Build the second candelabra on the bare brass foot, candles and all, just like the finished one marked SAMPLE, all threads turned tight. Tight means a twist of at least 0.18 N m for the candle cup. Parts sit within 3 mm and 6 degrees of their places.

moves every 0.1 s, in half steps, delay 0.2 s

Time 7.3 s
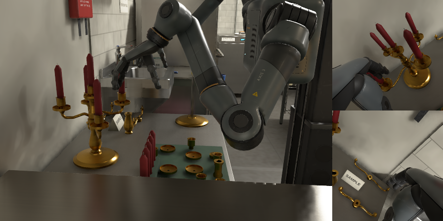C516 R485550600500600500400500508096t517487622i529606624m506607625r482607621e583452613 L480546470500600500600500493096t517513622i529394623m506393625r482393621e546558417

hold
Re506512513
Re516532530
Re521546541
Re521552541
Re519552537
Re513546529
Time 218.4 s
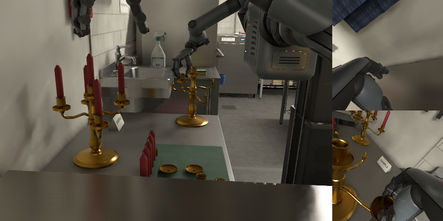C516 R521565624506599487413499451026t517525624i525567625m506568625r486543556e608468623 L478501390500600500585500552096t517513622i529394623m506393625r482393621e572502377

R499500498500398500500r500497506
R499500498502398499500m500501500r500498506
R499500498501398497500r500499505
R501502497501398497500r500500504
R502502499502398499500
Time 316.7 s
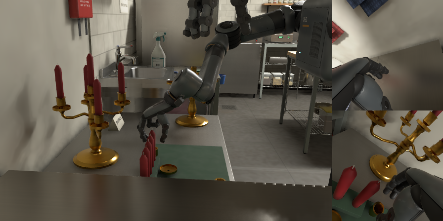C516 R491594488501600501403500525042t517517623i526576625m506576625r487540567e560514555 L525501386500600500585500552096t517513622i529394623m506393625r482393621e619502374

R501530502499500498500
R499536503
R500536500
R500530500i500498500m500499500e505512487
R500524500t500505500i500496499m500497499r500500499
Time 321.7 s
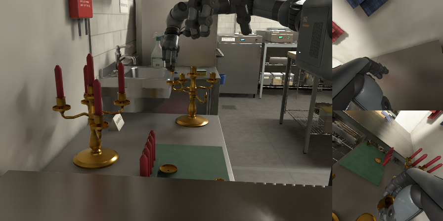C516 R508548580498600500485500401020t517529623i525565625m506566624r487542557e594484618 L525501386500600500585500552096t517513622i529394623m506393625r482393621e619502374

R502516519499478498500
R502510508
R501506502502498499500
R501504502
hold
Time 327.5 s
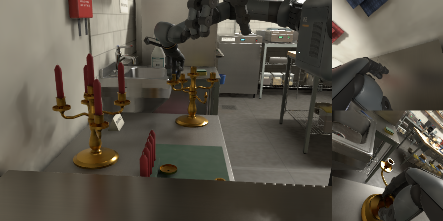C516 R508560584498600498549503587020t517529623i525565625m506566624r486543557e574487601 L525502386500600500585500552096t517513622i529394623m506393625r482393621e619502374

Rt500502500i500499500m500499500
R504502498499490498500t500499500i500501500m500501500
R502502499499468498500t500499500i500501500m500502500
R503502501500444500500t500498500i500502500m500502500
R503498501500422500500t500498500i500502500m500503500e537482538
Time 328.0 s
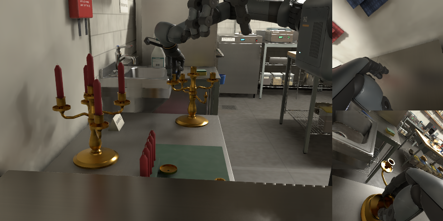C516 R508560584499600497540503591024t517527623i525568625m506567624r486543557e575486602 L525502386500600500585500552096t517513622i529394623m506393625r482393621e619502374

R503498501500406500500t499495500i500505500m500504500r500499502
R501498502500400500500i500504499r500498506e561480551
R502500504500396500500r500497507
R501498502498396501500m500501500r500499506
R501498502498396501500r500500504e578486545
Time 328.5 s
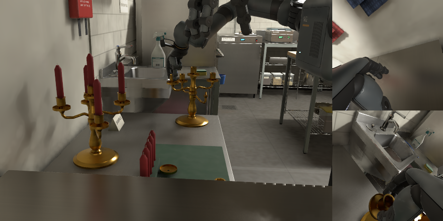C516 R508560584502600498457502590033t517522623i526572624m506571624r487541562e589482614 L525502386500600500585500552096t517513622i529394623m506393625r482393621e619502374

R501498502498396501500
R501498502498394501500r500500502
R502500504498396501500
R499498503498402501500e535482508
R497498503498418501500
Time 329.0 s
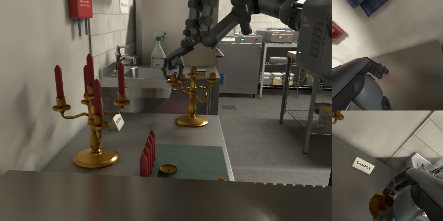C516 R509560585503600500403503524034t517522623i526573624m506572624r487541566e604480622 L525501386500600500585500552096t517513622i529394623m506393625r482393621e619502374

R495496504498434501500
R497498503498440501500
R496498502498440501500
R496498502500440500500
R498498501500438500500e480530500
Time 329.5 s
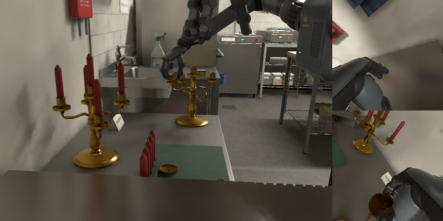C516 R508560585502600501410502456034t517521623i526573624m506572624r487541567e608477623 L525501386500600500585500552096t517513622i529394623m506393625r482393621e619502374

R500498500500430500500e477550502
R500500500500414500500
R498500501499400498500
R497498499499396498500
R499500498499396498500
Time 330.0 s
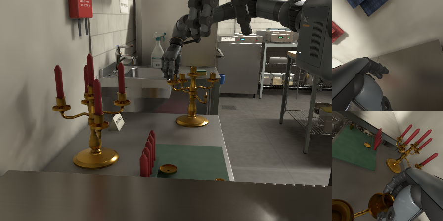C516 R508559586500600502468502405034t517521623i526573624m506572624r487541567e596487620 L525501386500600500585500552096t517513622i529394623m506393625r482393621e619502374

R500500500502402499500
R500500500502412499500
R500498500504432498500
R501500502504454498500e464502464
R501500502504478498500
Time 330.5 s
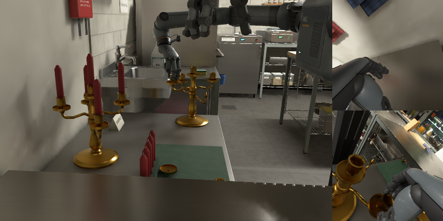C516 R507559585498600500545501410034t517521623i526573624m506572624r487541567e581495609 L525502386500600500585500552096t517513622i529394623m506393625r482393621e619502374

hold
hold
hold
R500500500500500500500
R500500500t500501500m500499500
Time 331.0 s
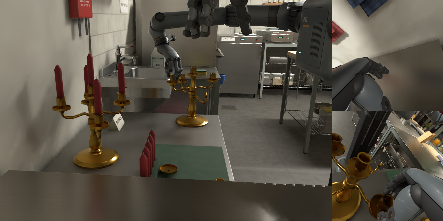C516 R507559585499600501557502418034t517521623i526573624m506572624r487541567e576495605 L525501386500600500585500552096t517513622i529394623m506393625r482393621e619502374

R504500498t500507500i499494500m500493500
R508500498t500510500i499490500m500495500
Rt500504500i499491500m500495500
R504500500t500499500i500499500m500501500
Rt501504499m500497499r500500499
R500500500500502500500t502512497i500498499m500495498r500500497
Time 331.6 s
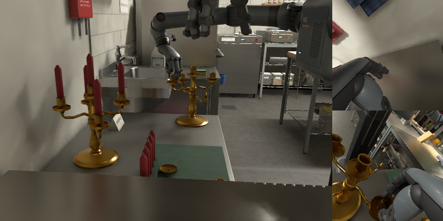C516 R508559585499600501557502418023t516526624i525566625m506567625r487541567e577495606 L525501386500600500585500552096t517513622i529394623m506393625r482393621e619502374

R500500500500520500500t502516495i500494498m500492497
R502500499500546500500t502515496r500500497
R502500499500570500500i499494498m500492497r500500497
R502500499500588500500r500500497e565474551
R501500497500600500500m500492498r500500497
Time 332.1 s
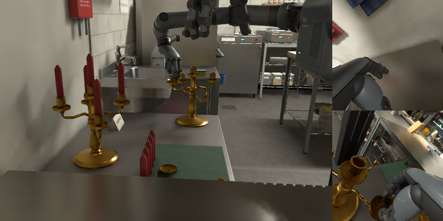C516 R508559585499600502537502407021t517528623i525565624m506566624r487541563e581494609 L525502386500600500585500552096t517513622i529394623m506393625r482393621e619502374

R501498497500602500500r500500497
R501498497499598503500
R500500500499592503500r500501498e562460524
R500500500501584502500
R500500500500576500500
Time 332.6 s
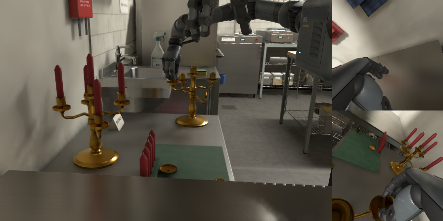C516 R508559584502600502442502418020t517529623i525565624m506566624r487541558e602485622 L525501386500600500585500552096t517513622i529394623m506393625r482393621e619502374

R500500500498570501500r500501499
R500500500501568502500
R499500498501568502500e512494503
R499500498501570502500
R500500500501576502500
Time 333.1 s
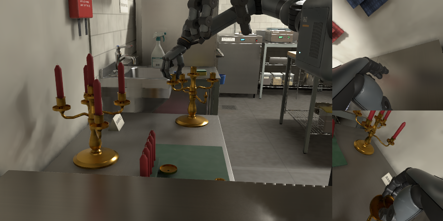C516 R508559584503600500404503472020t517529623i525565624m506566625r486542557e609481624 L525501386500600500585500552096t517513622i529394623m506393625r482393621e619502374

R498500501500590500500e478508495
R498500501500600500500
R498500501503604501500
R498500501503606501500e428510467
R499500503502606499500
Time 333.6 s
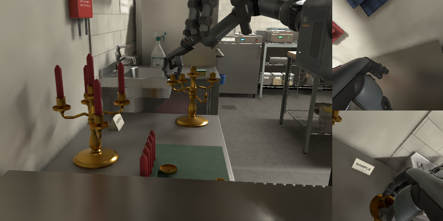C516 R508559584502600497416503553020t517529623i525566624m506566625r486542557e601483622 L525501386500600500585500552096t517513622i529394623m506393625r482393621e619502374

R499500503502606499500
R499500503502604499500e426516448
R499500503501602497500
R501498502501598497500
R501500502503588497500
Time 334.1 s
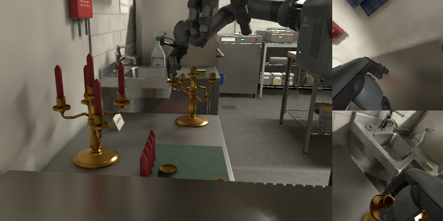C516 R508560584499600496497504600020t517529623i525565624m506566625r486542557e582487610 L525502386500600500585500552096t517513622i529394623m506393625r482393621e619502374

R501500502501568497500e469508466
R503498501502546499500e479494474
R503498501502520499500
Rt501512497i500495499m500493497r500501499
R503500501500500500500t501514496i500494499m500492497
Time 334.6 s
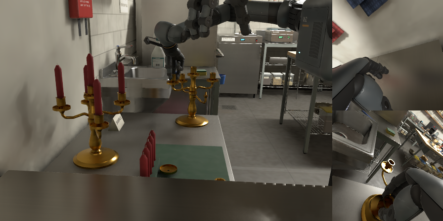C516 R508560584499600498549503587020t517529623i525565624m506566625r486542557e575489602 L525502386500600500585500552096t517513622i529394623m506393625r482393621e619502374

hold
Rt500509498i500497499m500495498
Rt500501500i500499500m500499500
R503500501500490500500t500499500i500501500m500501500
R502500499500466500500t500499500i500502500m500502500
R500500500500442500500t500499500i500503500m500502500
R500498500500420500500t500498500i500503500m500503500e536480536
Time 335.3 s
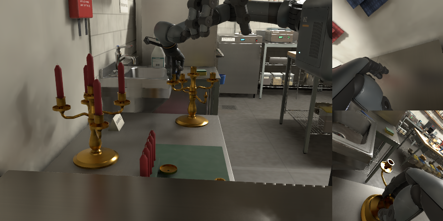C516 R508560584499600498544503590024t517526624i525566624m506567625r486543556e576488603 L525502386500600500585500552096t517513622i529394623m506393625r482393621e619502374

R501498502500406500500t500496500i500503500m500504500
R502498499498398501500i500501500
R502500499498398501500i500501500m500502500r500498504
R502500499500396500500i500501500m500501500r500499505e575482549
R502500499500394500500i500502500r500499505
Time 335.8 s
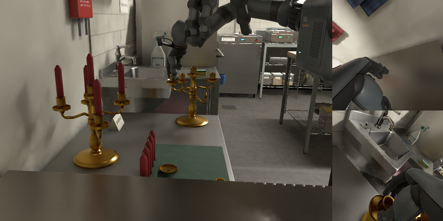C516 R508559584501600497474503597031t517523624i526570624m506571625r486543556e586485612 L525502386500600500585500552096t517513622i529394623m506393625r482393621e619502374

R501498497498396501500r500499505
R502498499498396501500r500499505
R501498502498396501500r500499504e555484519
R501498502496400502500
R499498503496418502500e516482501
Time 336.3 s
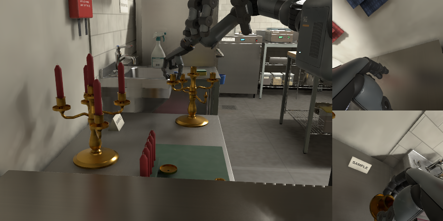C516 R508559584503600500403503522033t517522624i526572624m506572625r487541565e607481623 L525501386500600500585500552096t517513622i529394623m506393625r482393621e619502374

R499498503498432501500
R499498503500436500500
R498498501500438500500
R498498501500438500500
R500500500500436500500e478532499
